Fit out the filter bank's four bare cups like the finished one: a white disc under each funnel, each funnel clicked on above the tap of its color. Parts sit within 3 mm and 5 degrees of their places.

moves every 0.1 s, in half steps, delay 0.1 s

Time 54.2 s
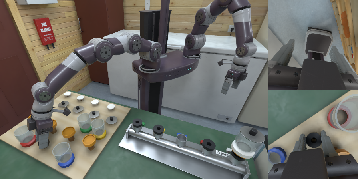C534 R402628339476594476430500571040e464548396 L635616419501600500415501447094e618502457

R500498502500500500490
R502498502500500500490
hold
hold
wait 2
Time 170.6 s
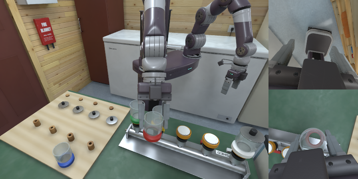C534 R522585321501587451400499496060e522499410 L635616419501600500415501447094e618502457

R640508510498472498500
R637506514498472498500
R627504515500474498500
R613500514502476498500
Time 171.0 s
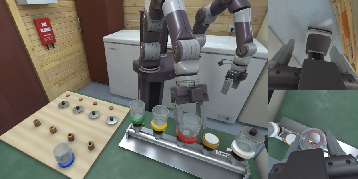C534 R547587322510587451402499479060e529500409 L635616419501600500415501447094e618502457

R583498511500482498500
R551498508500488498500
R524498506
hold
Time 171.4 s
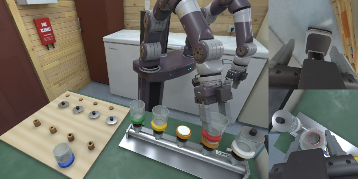C534 R565587324516587453406500467060e535501408 L635616419501600500415501447094e618502457

hold
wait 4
R498498502
hold
hold
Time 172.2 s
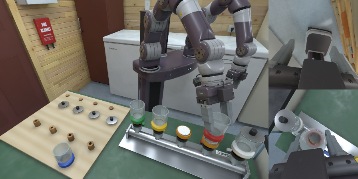C534 R565587324517587454406500466060e535502408 L635616419501600500415501447094e618502457

hold
R500506502
R500516502
R500520502
R500518502498500500500
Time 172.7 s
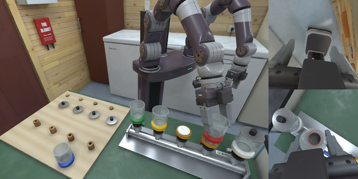C534 R565589324517587454406500466060e536502407 L635616419501600500415501447094e618502457

R498518502
R498516502
R500512502
R500506504
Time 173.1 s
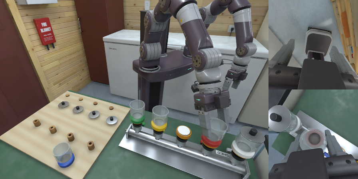C534 R565594324517587453406500466060e536504405 L635616419501600500415501447094e618502457

R500502504
hold
hold
R500508502
R500514502
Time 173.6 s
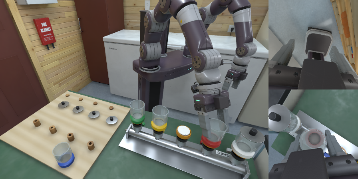C534 R565594324517586453406500466060e536504405 L635616419501600500415501447094e618502457

R500520504
R500526504
R498530504
hold
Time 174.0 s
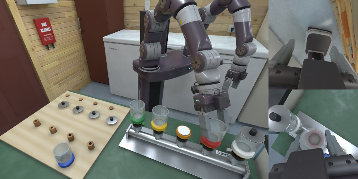C534 R565594324517585451406500466060e536505405 L635616420501600500415501447094e618502457

R499524506
R500518504
R500506504
R500496504
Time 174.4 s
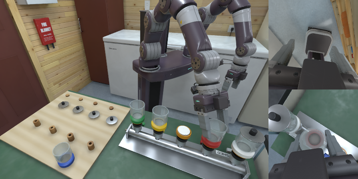C534 R565595324517585451406500466060e536505405 L635616420501600500415501447094e618502457

R500486504
R500478504
R498478504
R498486502
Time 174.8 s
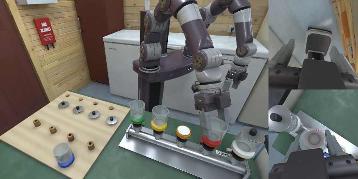C534 R565593324517587453406500466060e536504406 L635616419501600500415501447094e618502457

R500492500
hold
hold
hold
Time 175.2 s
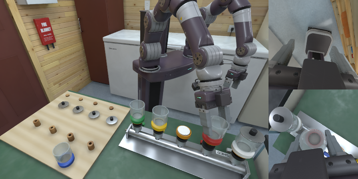C534 R565591324517587453406500466060e536503406 L635616419501600500415501447094e618502457

R500506504
R500514504
R500514502
R500510502
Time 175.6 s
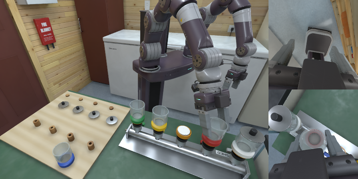C534 R565593324517587453406500466060e536504406 L635616419501600500415501447094e618502457

R500506502
hold
hold
R498498502500500500510
hold
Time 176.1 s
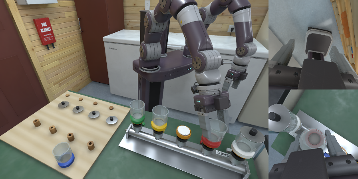C534 R565595324517587453406500466060e536504405 L635616419501600500415501447094e618502457

hold
hold
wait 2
R500484502
R500466502
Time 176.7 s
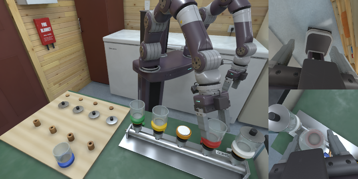C534 R565595324517587453406500466070e536504405 L635616419501600500415501447094e618502457

R500444504
R494432501
R474436502500506500500
R446450499502512500507
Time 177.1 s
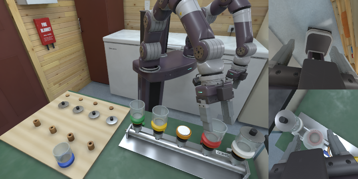C534 R565585324517587453406500466070e535501409 L635616419501600500415501447094e618502457

R410472500506518503500
R380488500508524503500
R365504500508528503500
R363514500508530503500
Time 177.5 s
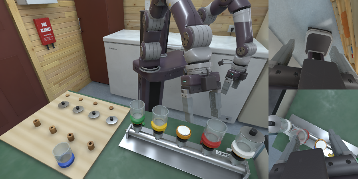C534 R548578324511588454402500478077e528497412 L635616419501600500415501447094e618502457

R365522502508530503500
R367530505508530503500
R367536505508530501500
R367540505508528501500
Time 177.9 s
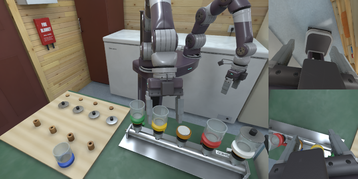C534 R519582325501591458400501499077e520498410 L635616419501600500415501447094e618502457

R369544505506528503500
R371546507506528503500
R373546507508528501500
R373546505508530499500
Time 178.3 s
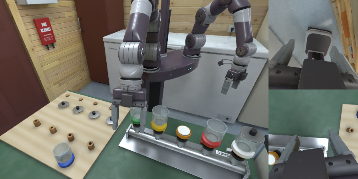C534 R492591325494593463402501519077e510503405 L635616419501600500415501447094e618502457

R371546503506530501500
R371544505506528501500
R373542505506528499500
R373542503506528499500
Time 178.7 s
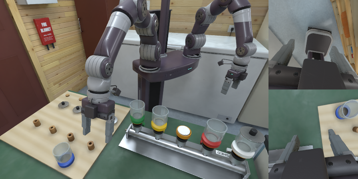C534 R465601326489595470408501538077e498512397 L635616419501600500415501447094e618502457

R381540504504526500500
R397534503504522500500
R426522502502516500500
R454514502502512500500
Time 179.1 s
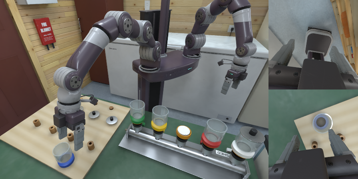C534 R441609326486596477416501554077e484525392 L635616419501600500415501447094e618502457

R478506504
hold
hold
hold
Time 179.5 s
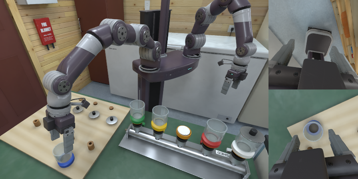C534 R434611326485597479419501559077e480529391 L635616419501600500415501447094e618502457

R500510498
R498524496
R495534494
R495538494
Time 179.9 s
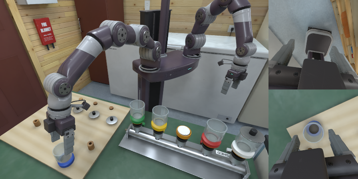C534 R434615326485597479419500559077e480533389 L635616419501600500415501447094e618502457

R494536495
R496528498
R498516498
R500506500
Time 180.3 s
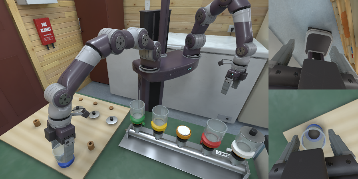C534 R433622324485597479419500559077e478538387 L635616419501600500415501447094e618502457

R500500502
hold
R500498502500500500460
R500498502500500500460
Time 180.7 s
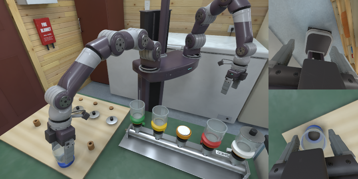C534 R433623324485597479419500559069e478538387 L635616419501600500415501447094e618502457

R502498502498500500460
R502498502498500500490
R502498502500500500490
R500498502500500500490
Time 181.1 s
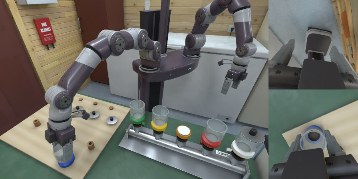C534 R433623324485597478419501559058e478538387 L635616419501600500415501447094e618502457

hold
hold
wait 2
R502484504
R508466503
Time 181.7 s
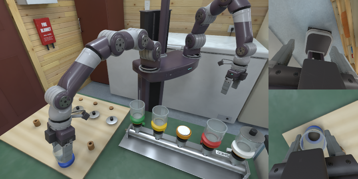C534 R433622324485596478419501559058e478538387 L635616419501600500415501447094e618502457

R532448499500494500500
R561436495500486500500
R591436494500480500500
R613442492502476500500
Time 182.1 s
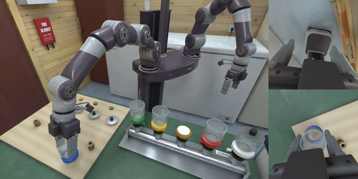C534 R444611322486596476414500552058e485526390 L635616419501600500415501447094e618502457

R625450491502474498500
R629452491500474498500
R629454493500472498500
R629454495500472498500
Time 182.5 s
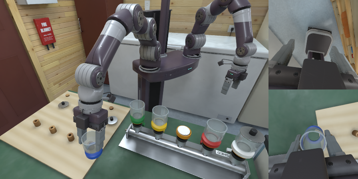C534 R467602320490596475407500537058e496517391 L635616419501600500415501447094e618502457

R631456497500474498500
R631456499500474498500
R630456503502472498500
R630456507502472498500
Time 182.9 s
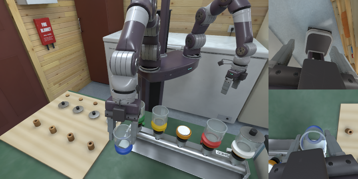C534 R494593319495596474402500519058e509509395 L635616419501600500415501447094e618502457

R629456513500472498500
R631460519500472498500
R630468531500472498500
R625480545500474498500
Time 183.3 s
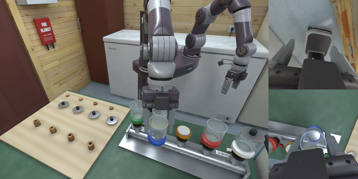C534 R525585322501596474400500496058e522502402 L635616419501600500415501447094e618502457

R608496554500476498500
R586508556500478498500
R554514545500484498500
R530510529502492498500
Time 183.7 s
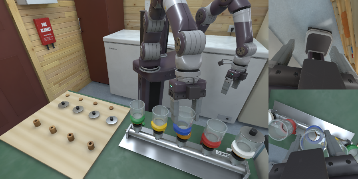C534 R543586332505596473402500482058e528499408 L635616419501600500415501447094e618502457

R513506515502496498500
hold
R500498502
hold
